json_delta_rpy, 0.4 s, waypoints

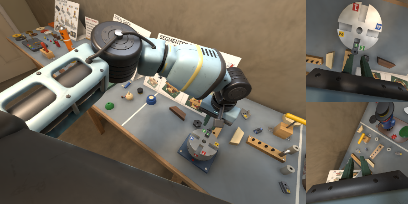R 470 -381 321, 58 0 -81, -74 -40 -53, 21. L 462 -94 107, 3 -2 -100, 35 94 -1, 21. Base. Head 19 48. Camera 121 25 555, 64 21 -74, 32 -95 0

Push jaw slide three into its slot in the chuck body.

{"right": {"position": {"x": -0.4, "y": -0.8, "z": 0.5}}, "left": {"position": {"x": -11.4, "y": 8.8, "z": 0.0}, "rotation": {"roll": 0.0, "pitch": 0.1, "yaw": 0.0}}, "base": {"forward": -0.1, "left": -0.2, "turn_left": 0.0}, "head": {"pan": -0.1, "tilt": 0.0}}
